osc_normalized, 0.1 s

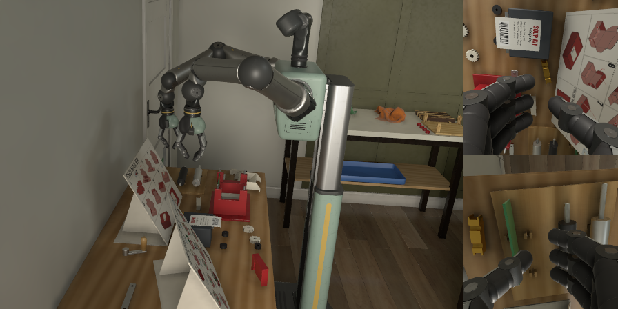R 588 -229 153, -10 0 -99, -99 -2 10, 17, tips 0 -18 145, 23 17 147, 0 17 146, -23 17 147. L 436 300 308, 0 -1 -100, 100 0 0, 14, tips 0 17 145, 23 -15 146, 0 -15 146, -23 -15 146. Base. Camera 276 1876 909, 1 -94 -35, -100 -3 6

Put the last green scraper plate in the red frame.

[0.089, -0.003, -0.079, 0.000, 0.000, 0.000, 0.73, 0.000, 0.000, 0.000, 0.000, 0.000, 0.000, 0.000, 0.000, 0.000, 0.000, 0.000, 0.000, 0.003, 0.002, -0.002, 0.000, 0.000, 0.000, 0.77, 0.000, 0.000, 0.000, 0.000, 0.000, 0.000, 0.000, 0.000, 0.000, 0.000, 0.000, 0.000, 0.000, 0.000, 0.000]
